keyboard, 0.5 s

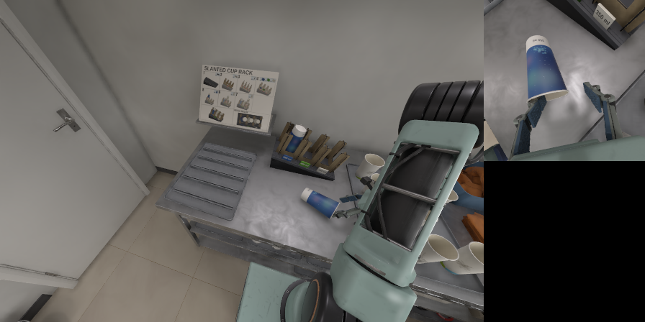R 433 662 341, -31 89 33, 73 0 69, 90. Base. Head 17 47. Camera 1570, 0 73 68, 100 0 0

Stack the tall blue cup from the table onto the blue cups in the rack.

> a3 r53 s27 k15 l14
